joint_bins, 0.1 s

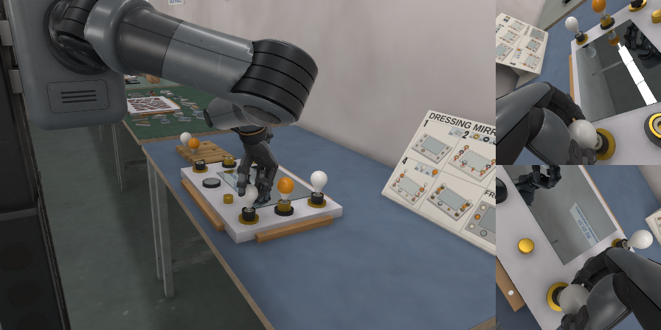R joints 56 64 -86 132 46 -71 68, 398 -114 109, -36 -20 -91, 86 30 -41, 36, tips 17 18 124, 26 72 125, 6 70 125, -13 40 64. L joints 47 60 -55 83 98 -57 -49, 606 256 110, -2 10 -100, -33 94 10, 36, tips 19 -19 124, 26 -72 124, 6 -71 125, -14 -43 57. Torso joints 739. Base. Camera 20 -869 507, 41 84 -36, 90 -44 1

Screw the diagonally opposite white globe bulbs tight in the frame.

122 126 134 128 129 116 163 55 127 129 128 128 126 128 128 126 128 128 128 127 136 116 128 107 133 103 88 56 128 128 128 128 128 128 128 128 128 128 128 128 128 128 128 128
